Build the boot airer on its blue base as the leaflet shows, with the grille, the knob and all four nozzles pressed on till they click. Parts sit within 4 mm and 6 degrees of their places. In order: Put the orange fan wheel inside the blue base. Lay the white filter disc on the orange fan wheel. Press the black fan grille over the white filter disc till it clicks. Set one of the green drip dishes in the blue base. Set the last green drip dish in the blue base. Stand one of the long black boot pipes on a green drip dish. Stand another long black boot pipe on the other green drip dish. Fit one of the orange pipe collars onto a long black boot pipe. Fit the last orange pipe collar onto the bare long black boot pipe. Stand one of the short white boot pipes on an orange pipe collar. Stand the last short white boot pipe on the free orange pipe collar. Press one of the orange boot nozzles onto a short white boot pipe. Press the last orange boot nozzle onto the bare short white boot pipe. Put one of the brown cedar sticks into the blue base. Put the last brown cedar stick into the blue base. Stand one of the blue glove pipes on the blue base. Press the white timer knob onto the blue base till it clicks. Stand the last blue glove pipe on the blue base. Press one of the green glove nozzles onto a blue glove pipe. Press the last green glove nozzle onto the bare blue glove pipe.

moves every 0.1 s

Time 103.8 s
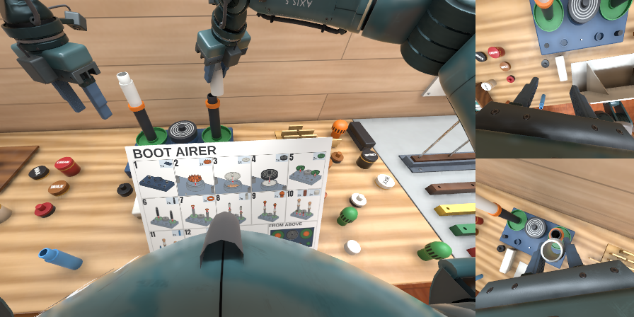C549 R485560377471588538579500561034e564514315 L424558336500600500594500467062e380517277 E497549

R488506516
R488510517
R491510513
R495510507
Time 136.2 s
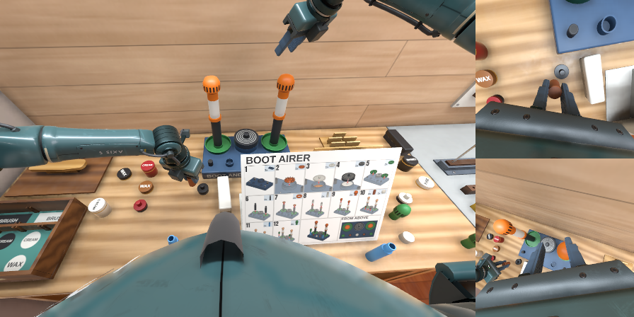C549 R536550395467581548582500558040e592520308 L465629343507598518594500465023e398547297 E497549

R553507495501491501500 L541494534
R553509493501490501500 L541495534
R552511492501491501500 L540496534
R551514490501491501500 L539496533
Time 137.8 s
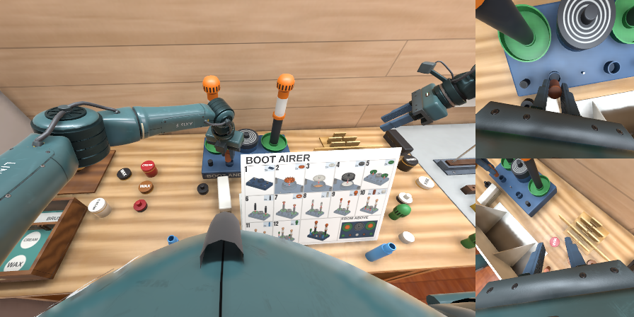C549 R613593362455586526550500587040e626541275 L493626366507598519594500465023e433551310 E497549

R520542469497498495500
R517544468497499495500
R513545468497499494500
R509545468497500494500
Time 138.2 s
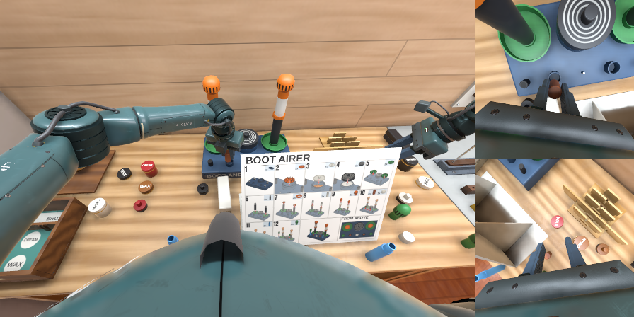C549 R619613348462590521548500588040e629543266 L493626366507598519594500465023e432551310 E497549

R505546468497501494500
R502546470497501495500
R500541476497501496500
R499533483498501497500e500501500
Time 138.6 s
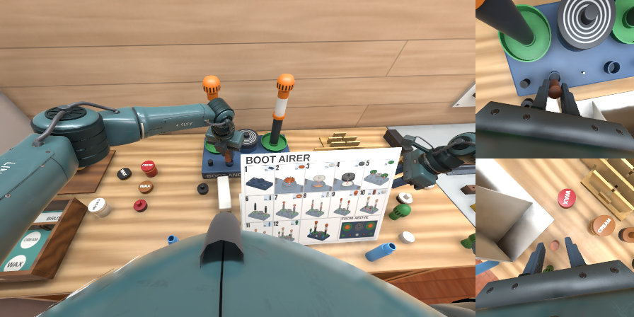C549 R620632336469593518549500587040e631544260 L493626366507598519594500465023e432551310 E497549

R499518492499501498500
R499505498
hold
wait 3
R500499501
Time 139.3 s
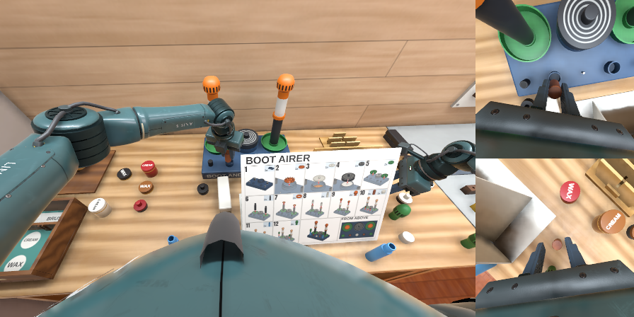C549 R620635335470594517550500587040e631544261 L493626366507598519594500465023e433552310 E497549

hold
hold
hold
R501510499 L501502504500500500507
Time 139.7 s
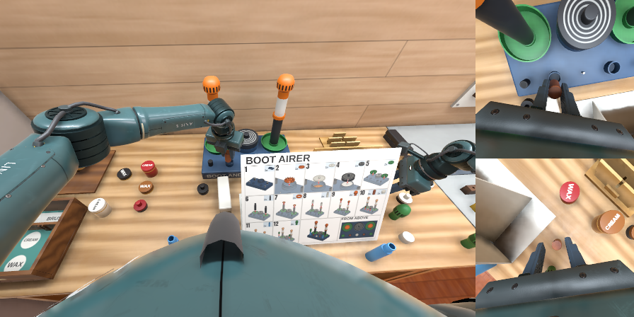C549 R620635335470594517550500587040e631544261 L493626366507598519594500465023e433552310 E497549

R502520498 L502505507
R502523499 L503507506
R501519500500500500481 L501508503
R500511499 L500509501
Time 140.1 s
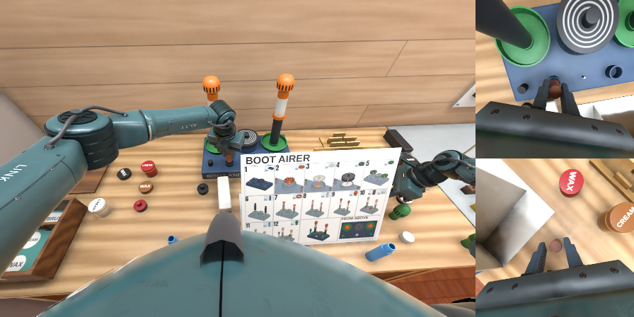C549 R620644334470594517550500587030e629548264 L493630368507598519594500466023e436553310 E497549

R500504500 L500509500
L500510500
L500511500
L500510500
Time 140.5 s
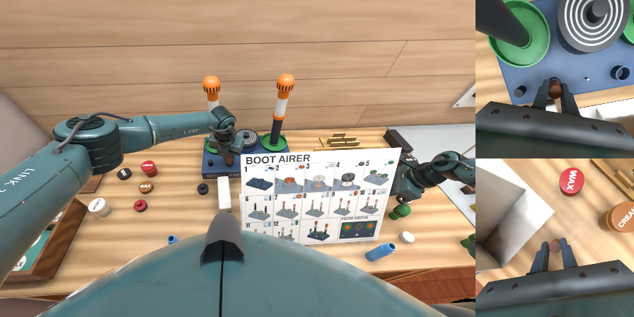C549 R620644334470594517550500587023e629548264 L493634368507598519594500465023e437556309 E497549

R500501500500500500497 L500506500
hold
L500501500
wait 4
R500482501500500500495 L500500500500500500517
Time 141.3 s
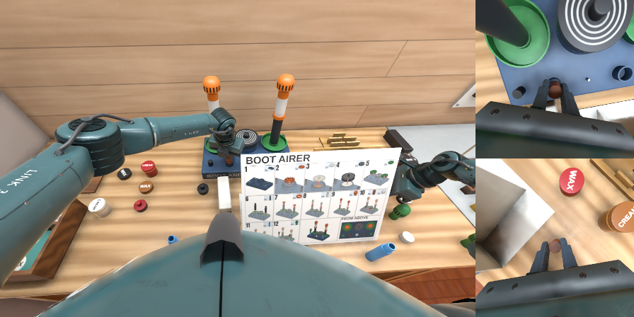C549 R620643334470594517550500587023e629548264 L493635368507598519594500465023e438557309 E497549

R500463502 L500499500
R500450504501501501500 L500497500
R499447508501501503500 L500493500500500500509
R498446514502501504500 L500484501
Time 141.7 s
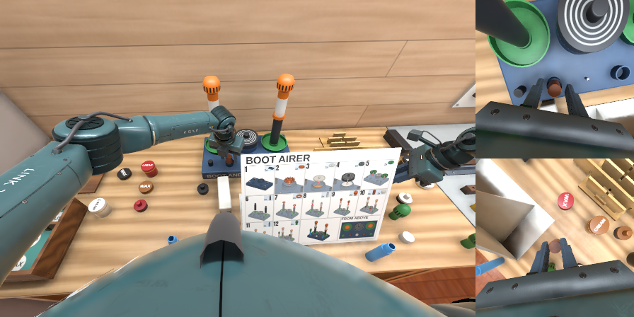C549 R620621337468593519551500586023e632542258 L493633368507598519594500465042e437556309 E497549

R496448519502501505500 L499477498
R493451524503501505500 L493480487499500500500
R488454528504501506500 L488487474498500501500
R479459531504500506500 L482491463497500501500
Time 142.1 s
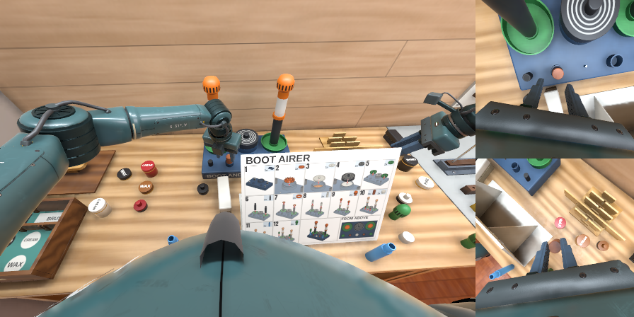C549 R616600349461589524553500585023e631540260 L490625360506598517594500465042e429551310 E497549

R472466533504499506500 L479493456496500501500e462487493
R464476532503498505500e491500528 L477495453496500502500
R457485529502496504500e489498529 L477495453496500502500
R452493526501495502500 L477496453496500501500
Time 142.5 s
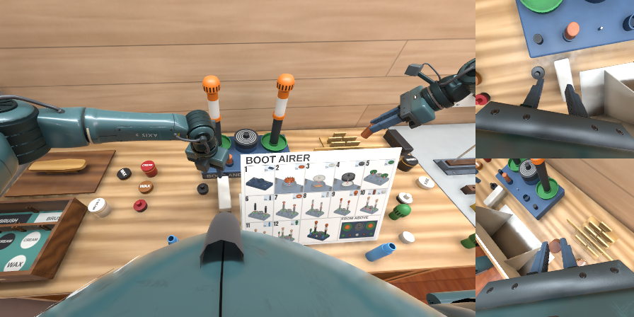C549 R599591362454585525548500587023e627540272 L480622340504599513594500465042e413545306 E497549

R450501520500494500500 L477498452496500501500
R449507515500493499500 L478497452496500501500
R448512512500493498500 L478497452496500501500
R449515509499492497500 L477498453496500502500
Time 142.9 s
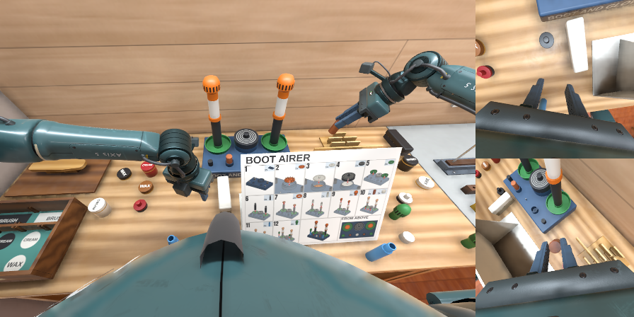C549 R576594369453586520539500592023e621542284 L470620319503600508594500465042e399544299 E497549

R449517506499492496500 L477499453496500502500
R450520503499492496500 L477500453496500501500e477498481
R451523501499492495500e477504525 L478501454496500501500e479497481
R452525500498492495500 L481502461496500501500
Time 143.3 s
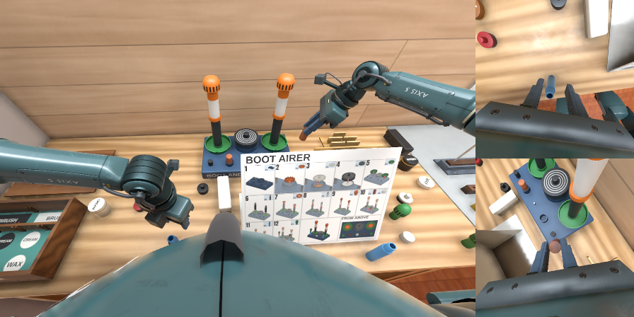C549 R554604370457590512527500596023e611544295 L460620299501600502594500465042e389543291 E497549

R453526499498492494500 L486503470497500501500
R456530497499491494500 L493503483
R459532497499492494500 L498501494
R469530497500494496500
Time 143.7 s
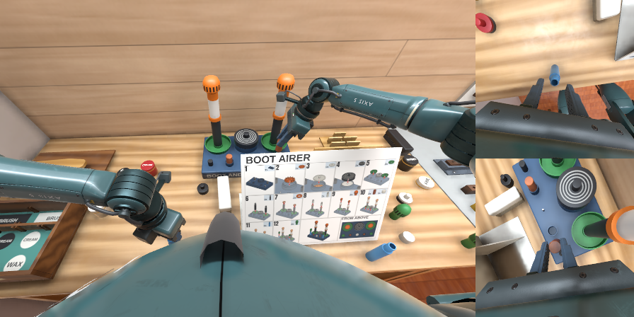C549 R535617369464593505515500599023e598549305 L457621293500600501594500465042e385544287 E497549

R479526498500496497500
R491516499
R498507499
R501502500
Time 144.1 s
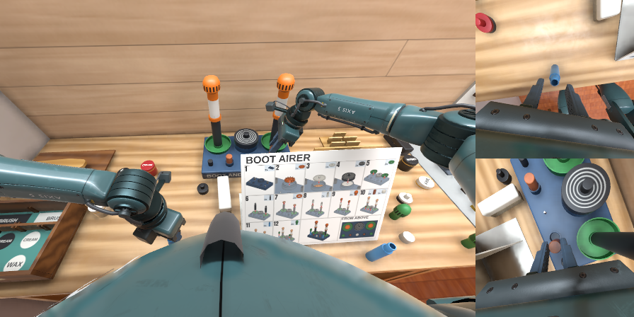C549 R532623369466594504512500599023e593552307 L457621293500600500594500465042e385544287 E497549

hold
hold
hold
R494503499500500500507 L500511499
R489506499 L499523498
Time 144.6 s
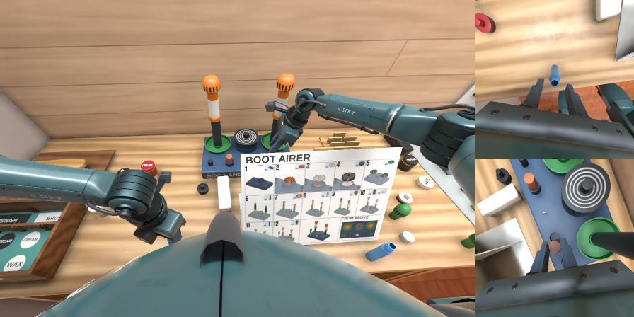C549 R531623369466594504512500599023e592552308 L457623293500600500594500465042e385545287 E497549

R490508500 L499530499
R494509500 L500530500
R497509500 L500527500
R499509500 L500521500500500500480
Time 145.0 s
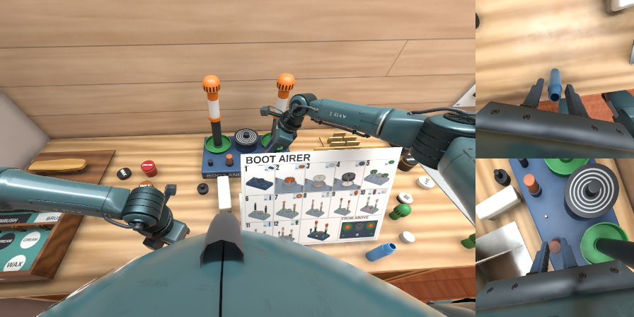C549 R528627369466594504512500599023e589554309 L457636292500600500594500466042e387552287 E497549

R500510500 L500512500e505504503
R500511500 L500505500
R500509500 L500501500
R500506500
